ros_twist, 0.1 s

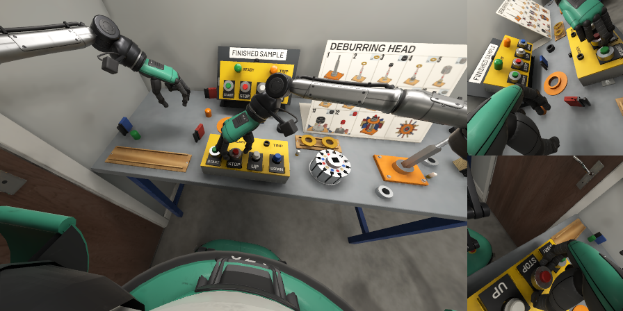R 401 50 73, 1 0 -100, -38 92 0, 44, tips 15 17 124, 24 77 126, 6 74 125, -10 40 66, -21 39 60. L 538 281 134, -1 1 -100, -37 93 1, 46, tips 15 -16 124, 24 -77 126, 6 -77 126, -10 -40 66, -21 -39 60. Base. Head 9 49. Camera 121 10 464, 56 10 -82, 15 -99 -2

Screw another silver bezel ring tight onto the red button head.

right_twist: {linear: {x: 0.000, y: 0.000, z: 0.000}, angular: {x: -0.02, y: -0.01, z: 2.17}}
right_gripper: {position: 0.046}
right_thumb: {thumb_x: 0.000, thumb_y: 0.000, thumb_z: 0.000}
right_index: {index_x: 0.000, index_y: 0.000, index_z: 0.000}
right_middle: {middle_x: 0.000, middle_y: 0.000, middle_z: 0.000}
right_ring: {ring_x: 0.000, ring_y: 0.000, ring_z: 0.000}
right_little: {little_x: 0.000, little_y: 0.000, little_z: 0.000}
left_twist: {linear: {x: 0.000, y: 0.000, z: 0.000}, angular: {x: 0.00, y: 0.00, z: 0.00}}
left_gripper: {position: 0.046}
left_thumb: {thumb_x: 0.000, thumb_y: 0.000, thumb_z: 0.000}
left_index: {index_x: 0.000, index_y: 0.000, index_z: 0.000}
left_middle: {middle_x: 0.000, middle_y: 0.000, middle_z: 0.000}
left_ring: {ring_x: 0.000, ring_y: 0.000, ring_z: 0.000}
left_little: {little_x: 0.000, little_y: 0.000, little_z: 0.000}
cmd_vel: {linear: {x: 0.000, y: 0.000}, angular: {z: 0.00}}
head: {pan: 0.00, tilt: 0.00}
